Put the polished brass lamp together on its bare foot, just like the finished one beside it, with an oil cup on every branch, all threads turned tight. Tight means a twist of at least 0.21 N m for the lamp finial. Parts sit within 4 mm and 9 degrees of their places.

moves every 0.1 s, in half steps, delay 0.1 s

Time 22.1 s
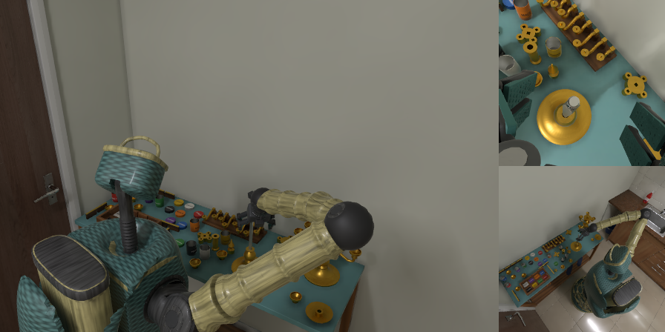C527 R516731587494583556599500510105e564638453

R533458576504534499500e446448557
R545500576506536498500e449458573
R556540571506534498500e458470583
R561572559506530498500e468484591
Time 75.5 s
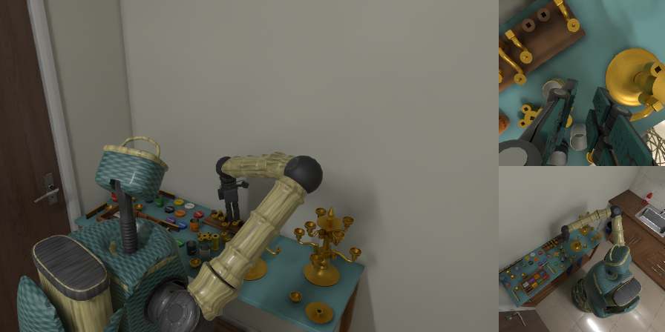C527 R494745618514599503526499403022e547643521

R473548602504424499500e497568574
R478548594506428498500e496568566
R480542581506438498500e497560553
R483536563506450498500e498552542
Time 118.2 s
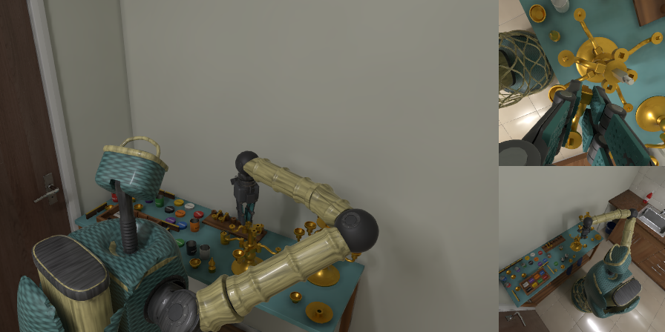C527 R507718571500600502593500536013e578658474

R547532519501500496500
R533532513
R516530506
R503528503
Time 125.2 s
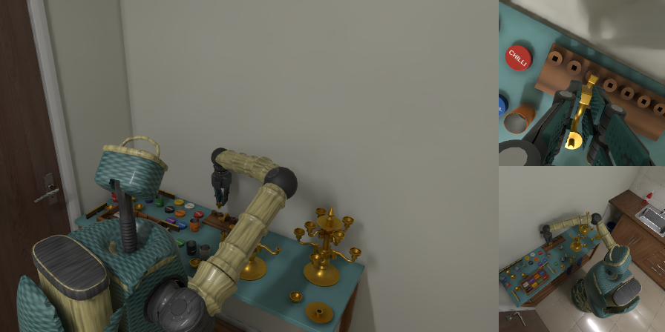C527 R482754660503600508595500470013e537671554

R579452408496424501500e596498409
R579454408496424501500e590504409
R580454410496424499500e583508407
R580454410496424499500e576512409
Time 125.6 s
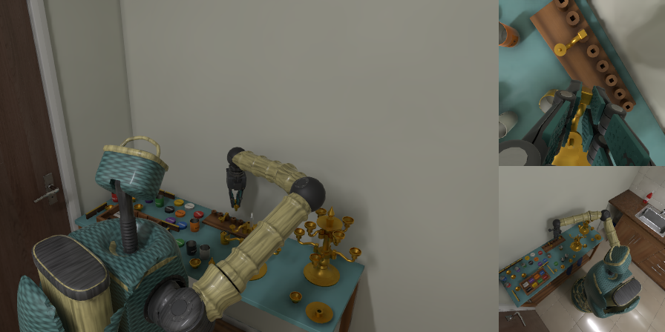C527 R498745641498600507597500524013e557670534

R577452409496422499500e569512407
R572452406498422499500e562512407
R566454399497422497500e555510405
R559454395497422497500e550510402
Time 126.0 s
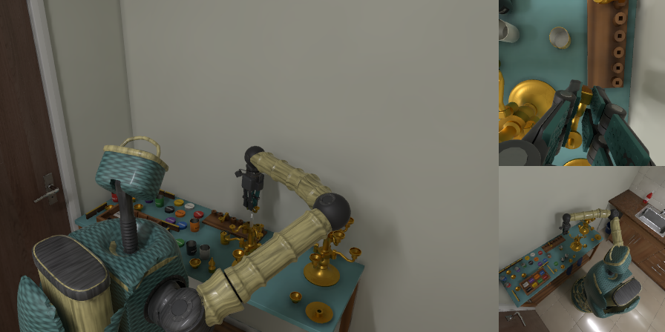C527 R514735622496600504569500573013e572672514

R549452390497420497500e545512404
R538452389497420497500e540512403
R528456388497422497500e533512407
R519460392498428499500e527512413
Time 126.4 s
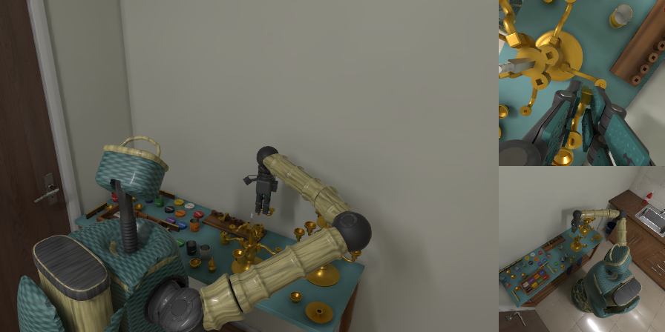C527 R524726601497600502525499597013e582675492

R512466407498440499500e520512425
R508474427498452499500e515510444
R502482451498468499500e508506464
R500490471498480499500
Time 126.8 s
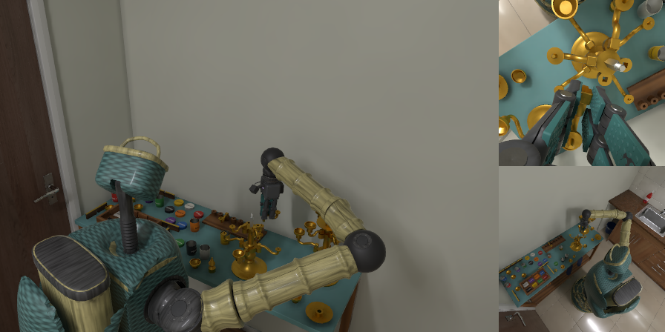C527 R528718580498600501477499597013e587677475

R498496486
hold
hold
hold
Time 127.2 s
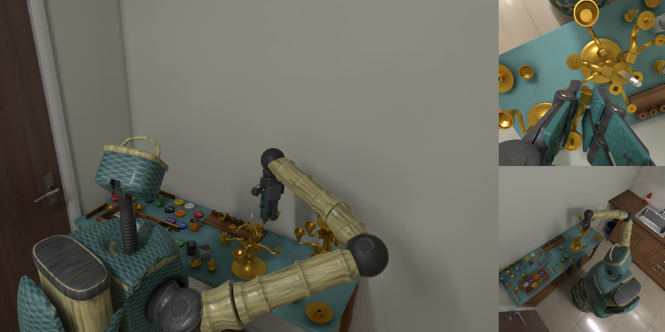C527 R528716574499600499464500593013e588677472

R496504514
R489512528
R482522547502498499500
R475528557e492508559
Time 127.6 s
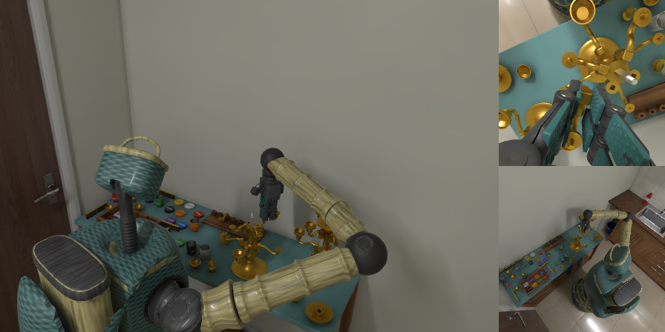C527 R527717577499600499465500594013e587677475

R479532550
R487532533
R492530515
R497528505
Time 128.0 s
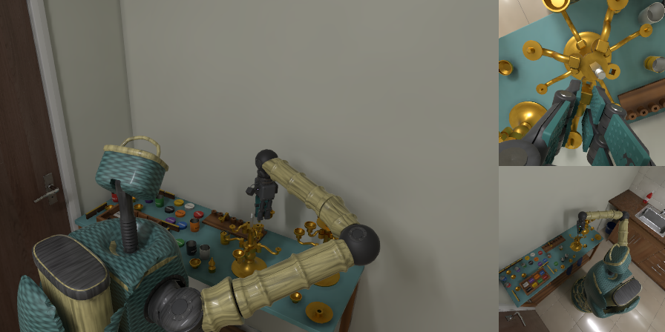C527 R523724587499600500464500593013e586679486

R498526501
R498524501
R500522500e506516500
R500518500
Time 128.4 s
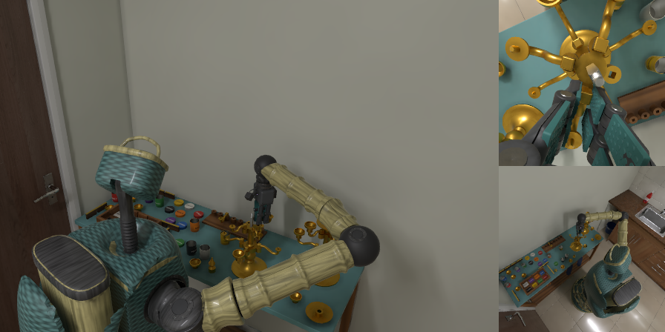C527 R523730588499600500464499593013e586680486

R500510500
hold
hold
R500502500500500500510
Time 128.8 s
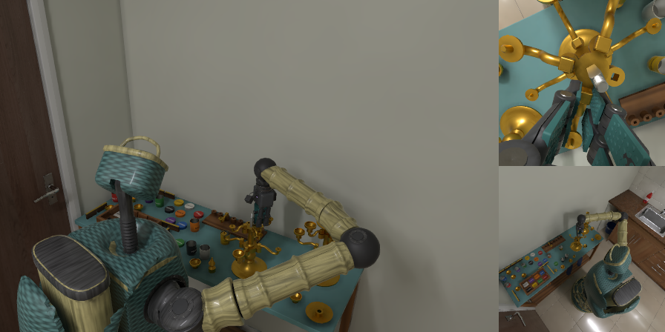C527 R523732588499600500464499593013e587682487

R500502500500500500509
hold
hold
R498490501
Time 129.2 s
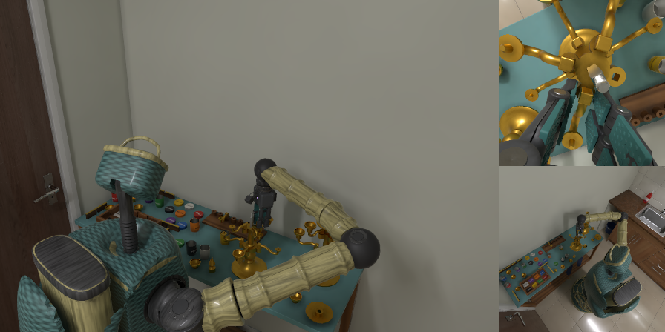C527 R523733588499600500464499593022e587682487

R500476500
R499458504500502500500
R500444513500510500500e488474508
R497452532500522500500e484474523
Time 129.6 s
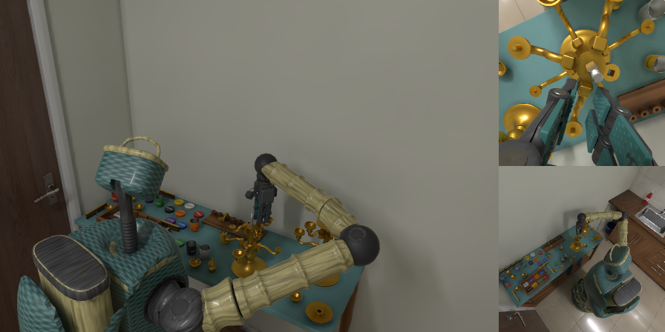C527 R523726588499600500465499594022e586680486

R495478556500540500500e479478544
R493506581498558501500e473480564
R487520600499574502500e465482579
R480530608501586502500e458484585
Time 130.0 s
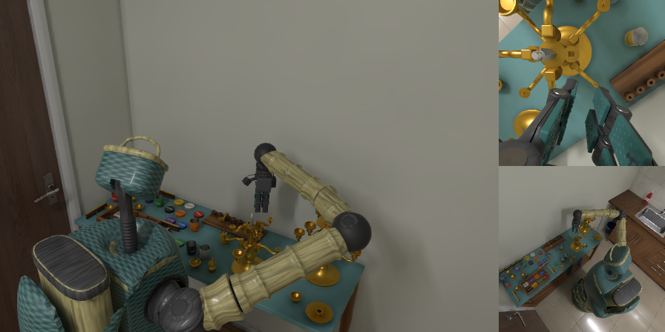C527 R522722599498600500492500600022e582675495

R469538607502588501500e456488586
R459544602502590501500e452488585
R448550594502590501500e449488582
R438558587502592501500e444490581
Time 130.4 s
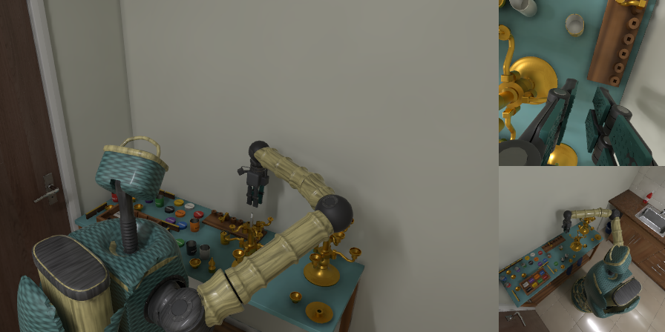C527 R515731624497600502560500580022e572672514

R430562581504592501500e442490579
R424566576504590501500e438492579
R422568575504590501500e430494581
R423568572504588501500e424498581
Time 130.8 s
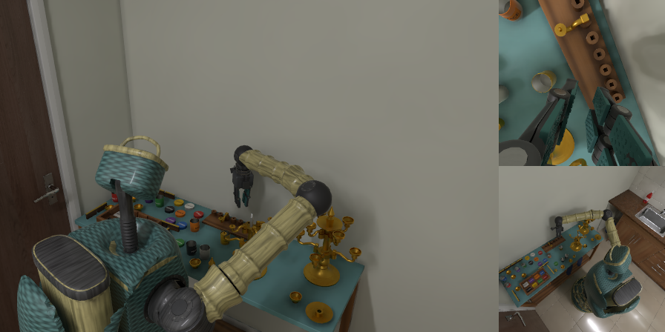C527 R501744642499600505597500525022e559670532

R428564569506584498500e422500575
R438554560504572499500e427502565
R449544548504560499500e439504553
R464532533504544499500
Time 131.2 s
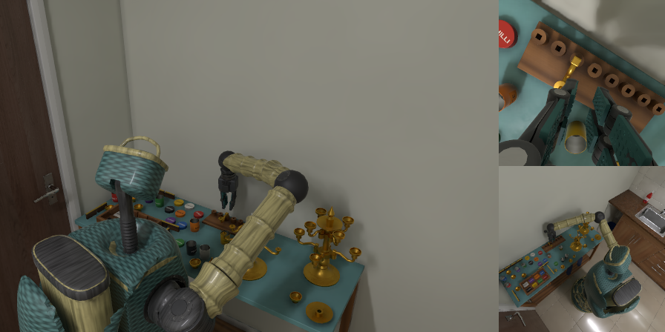C527 R488756654502600506596499473022e542670549

R477520521502528499500
R487510512502514501500
hold
hold
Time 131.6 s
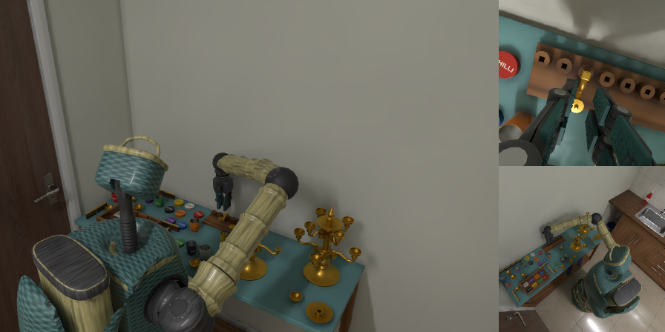C527 R482761660504600507587500451022e535671555

hold
hold
R504510507
R508524514
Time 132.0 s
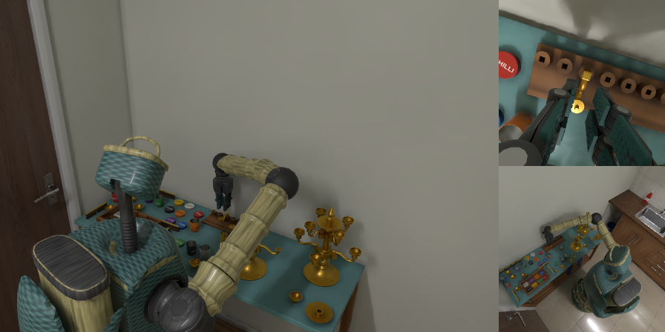C527 R482761660504600507587500451022e535671555

R509542516
R508554512500502500500e501534516
R504554507e502532514
R502546501e501524510
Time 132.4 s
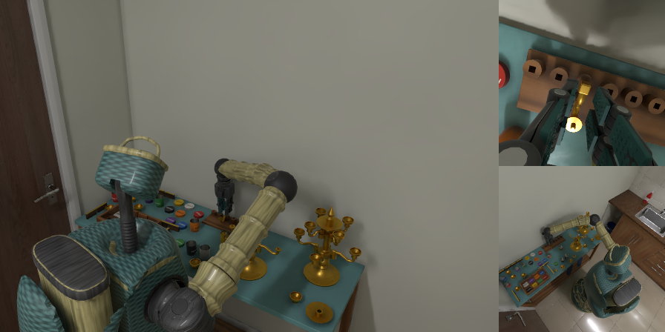C527 R484771663504600507587500451022e535676558

R500528500e502514506
R498514501
hold
R499504498500500500478
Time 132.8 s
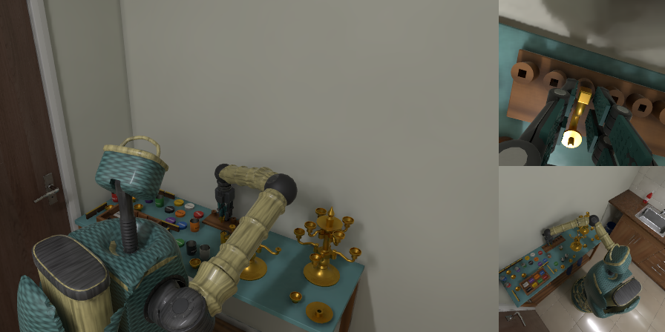C527 R485776663504600507587500450022e535680559

hold
hold
hold
R500498500
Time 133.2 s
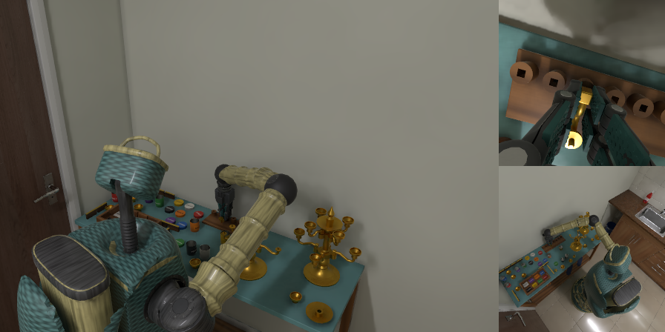C527 R485776663504600507587500450013e535680559

R500494500
R500488500
R499480498
R498476499
R498468499
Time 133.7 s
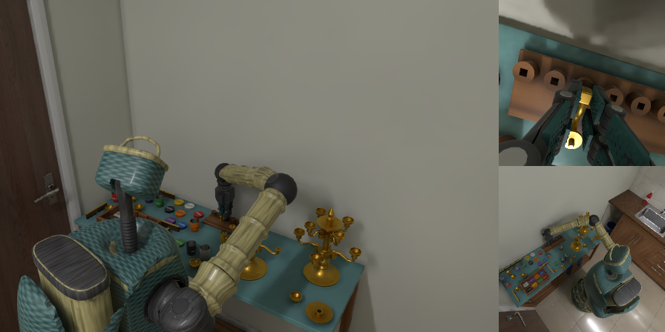C527 R485774663504600507587500450013e535678559

R499456498e501480489
R504434493500506500500e503470482
R512420484500516500500e505456474
R526422467498536501500e510444462
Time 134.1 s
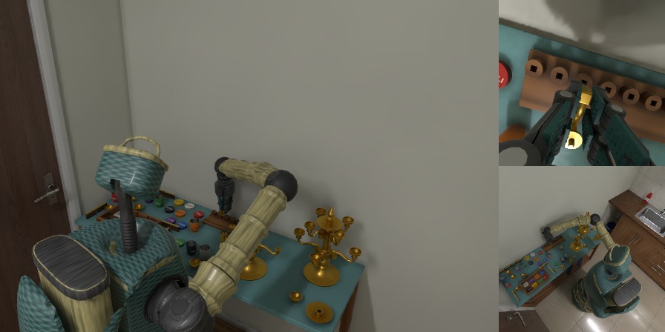C527 R485765662504600507586500449013e535674556

R539436447496558501500e517438451
R554442434496576501500e521432438
R561440424497588503500e522426427
R564440419497592503500e521426421
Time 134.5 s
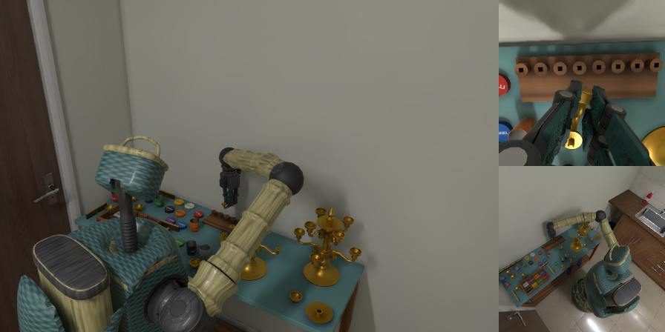C527 R492750652506600505560500420013e538660546

R564440419497592503500e516428418
R564440421497594503500e513430415
R564440421499592502500e508434414
R564438421499592502500e503434412
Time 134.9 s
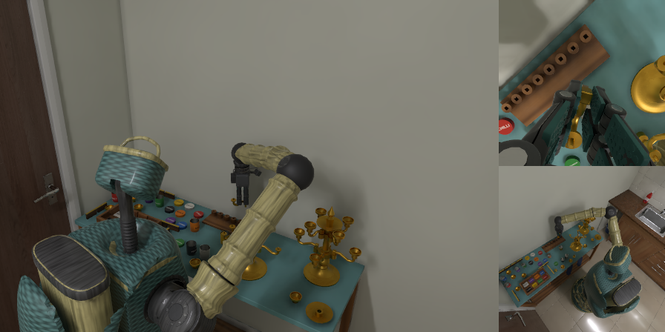C527 R504739637505600501505501400013e542644528

R564438421499592502500e498438409
R561440424499590502500e494440410
R558446429498584501500e490446417
R549454440500572500500e477448430
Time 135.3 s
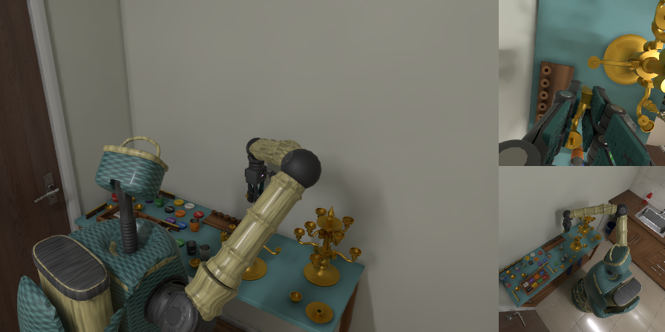C527 R519725618502600499435500424013e542631508

R538466451500556500500e453446447
R526476467500538500500e449452467
R515482481500524500500e461468482
Re479484494
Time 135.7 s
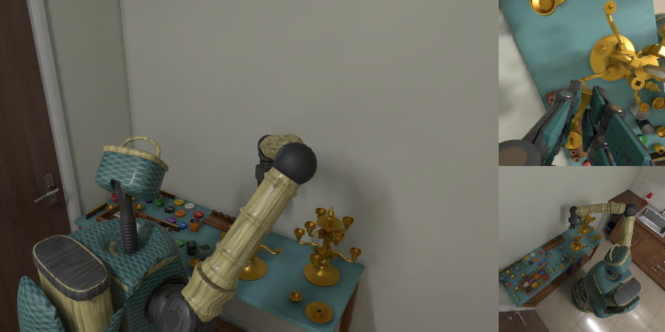C527 R527717608500600499409500458013e535620496

R504498499
hold
hold
R490502493
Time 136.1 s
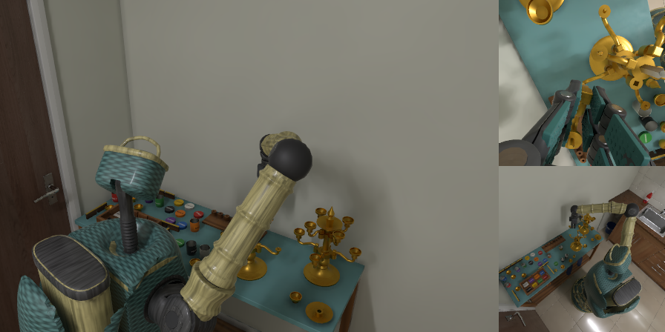C527 R528716607500600499408500462013e533618495

R476508482500502500500
R458512471e487486483
R443516461502502499500e485484477
R437518456e470476475
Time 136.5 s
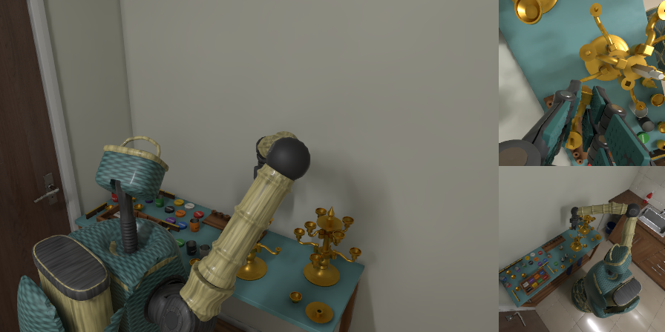C527 R523718603500600499407500463013e531616493

R440520457e445466483
R456524469501502502500e452474491
R472528481e475488501
R491528490e488496508
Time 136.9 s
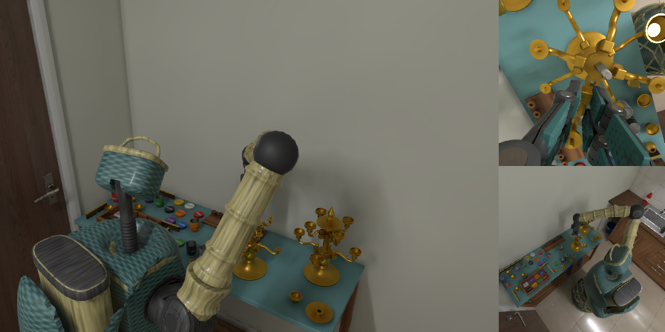C527 R511723595501600500407501464013e521610489

R499528496e485496513
R498524499e482496516
R496522501e479496514
R502522499
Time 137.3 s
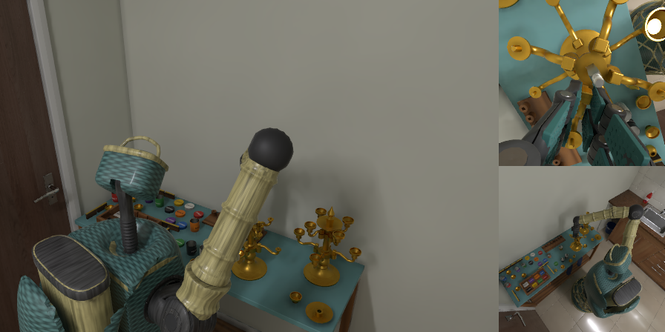C527 R510728594500600500407500464013e518610492

R502516499
R500508500
hold
hold
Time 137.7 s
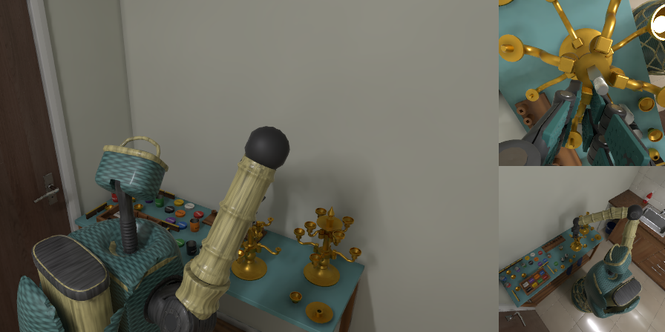C527 R510732594500600500407500464013e517610493

R500500500
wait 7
R500500500500500500510
R500500500500500500509
hold
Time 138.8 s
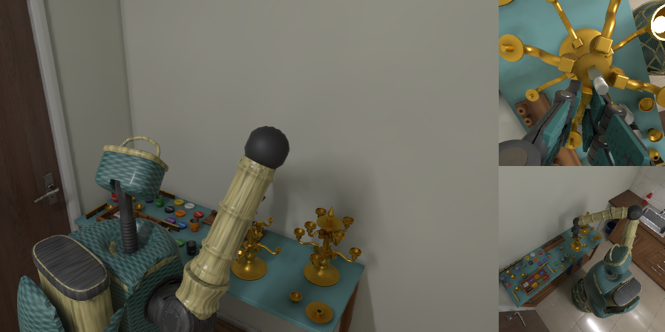C527 R510732594500600500407500464014e517610493

hold
R498496501
R500486500
R498472501500498500500
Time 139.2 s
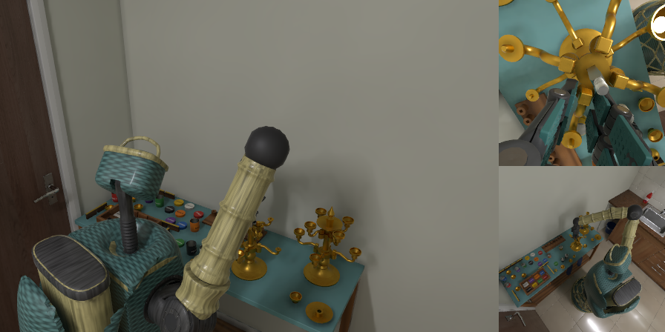C527 R510732594500600500407500464022e517610493

R492450500498492499500
R482438501497480497500e498494480
R464452504493460496500e505500494
R448474507490442495525e503506516
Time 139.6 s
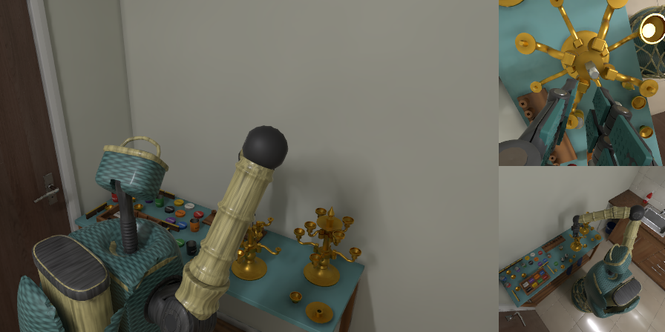C527 R508722594501600499410500457022e516608489

R434488509489426491500e496508530
R426492509488418489500e494508535
R425498507490416486500e488508537
R430506510494416485500e487506535
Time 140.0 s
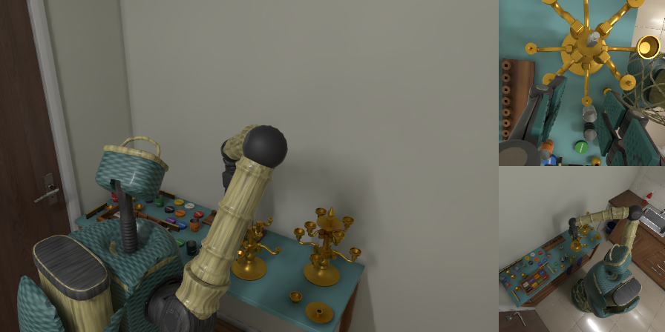C527 R495718595510599494442501418047e515609494

R432516510496416485500e486506531
R434522509497416484500e486506529
R436530508501416483500e488506524
R438536508504416484500e492506523
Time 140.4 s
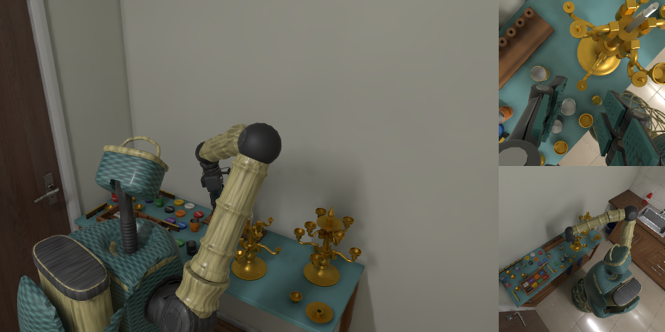C527 R480721598525597501502500400047e512610501

R440544507506416486500e498506521
R440548509509416487500e501508518
R442552509512416490500e505510517
R442554509514416492500e511512518
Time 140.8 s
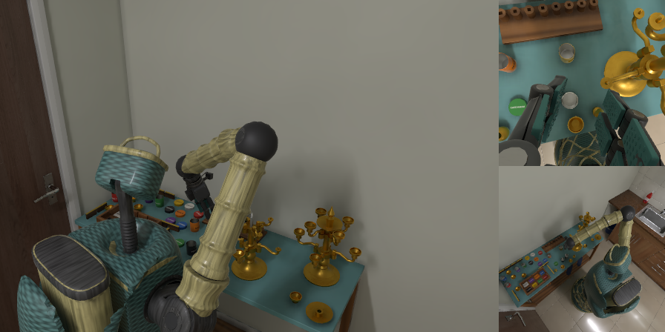C527 R467730600530593522561499420047e510612506

R440554507515416494500e518516520
R440554507515416496500e526522524
R440552507518414499500e537528527
R442552507519414501500e551540533
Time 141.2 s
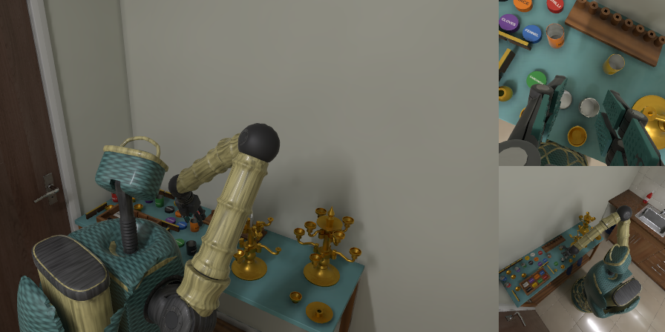C527 R454741602514588546596499471047e513615511

R441554505518416503500e569558542
R439554505517416508500
R439552505515416510500
R445548506514420511500
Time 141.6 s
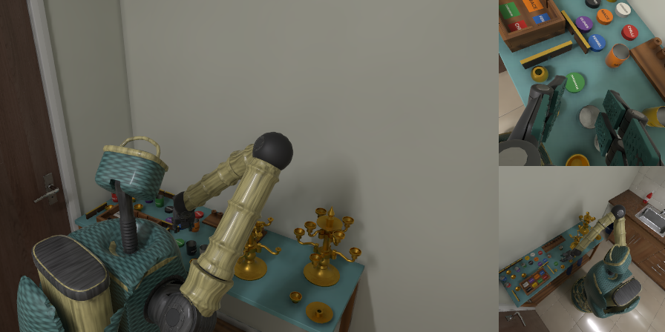C527 R441753604481581555594499534047e525626520

R453542503512432511500
R463534502509446510500
R476524503505464509500
R488514501502478506500
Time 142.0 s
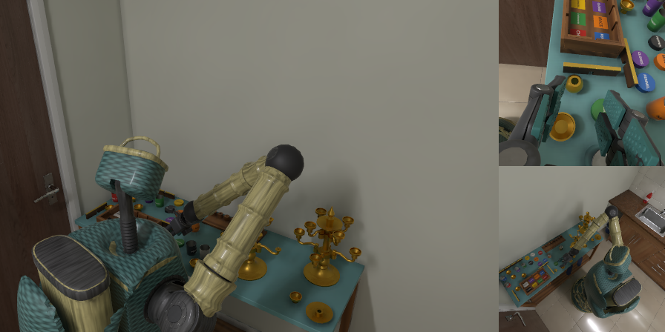C527 R430762604450575544565499576047e533639530

R496506499
hold
R501500502
hold
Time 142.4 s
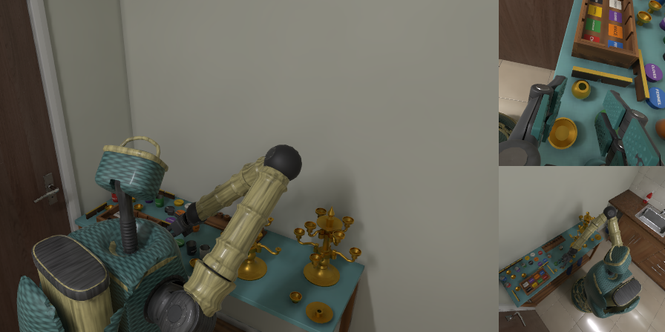C527 R428764604444573539557500582047e532640532

hold
R498502501
R495510506
R489518514
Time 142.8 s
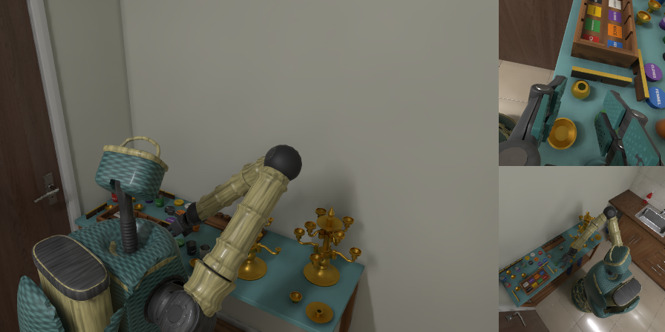C527 R428764605444573539558500582047e532640532

R479530521
R469540522e503556551
R465544523e502562556
R465542523e503562551
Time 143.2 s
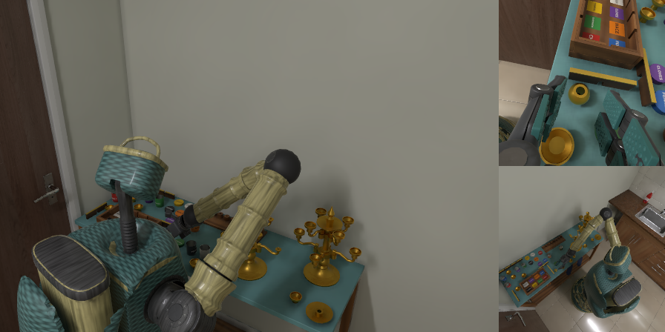C527 R424770608444573539557500582047e532648540

R470536519e502556543
R477530515e499546534
R481524514e500538527
R481522512e499534523
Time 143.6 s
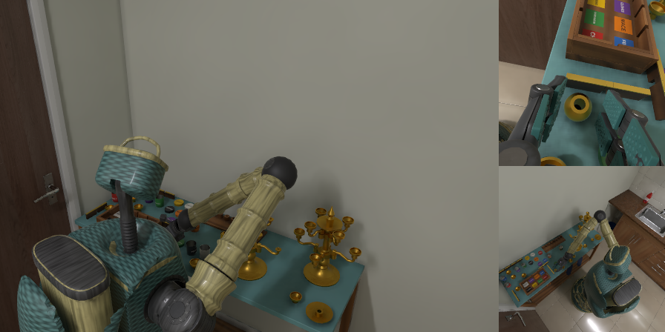C527 R418778613444573539558500582047e532659549

R488516508e499524517
R495508504e500512508
R498502501e501506504
R498502501
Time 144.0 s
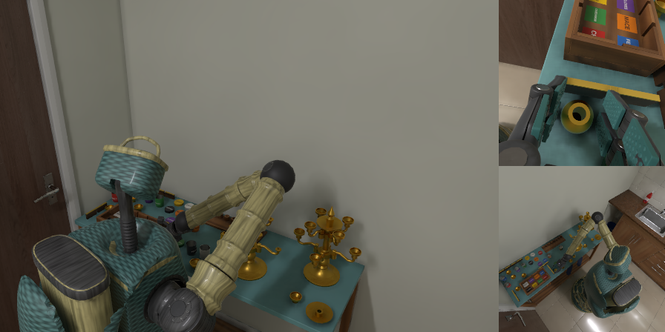C527 R415782615444573539558500582047e531664553

hold
hold
R500498500500500500460
R500500500500500500460
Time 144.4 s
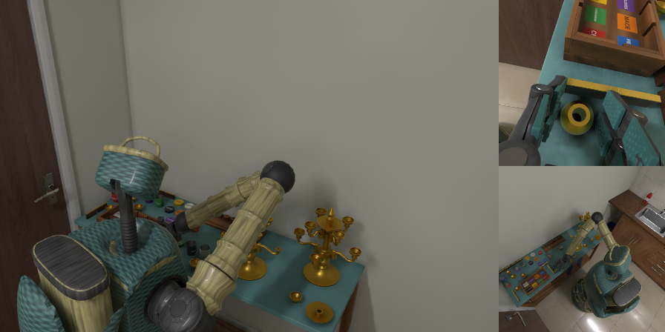C527 R415782615444573539558500582047e531664553

R500500500500500500460
hold
hold
R501496498
R505492494
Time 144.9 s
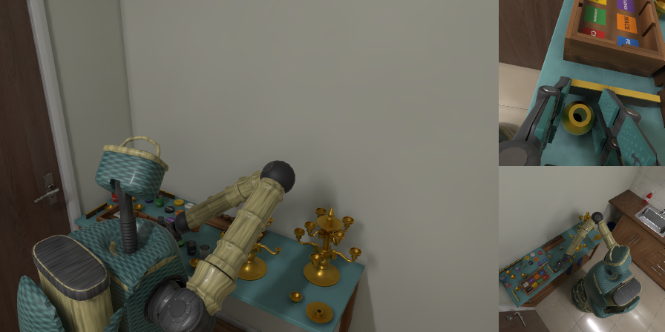C527 R415782615444573539558500582037e531664553

R510484493
R518478489
R526466482
R534454475
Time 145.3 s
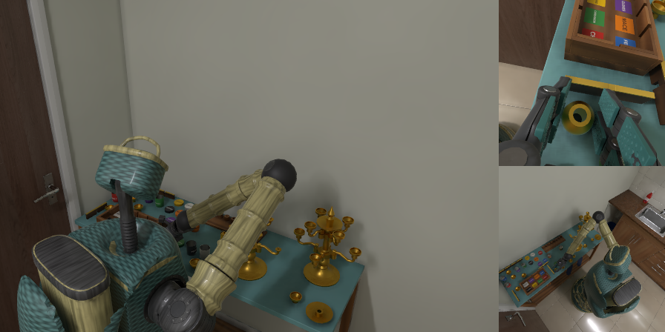C527 R417779613444573539558500582037e532661550

R543442471
R547438468
R534446475
R512464490
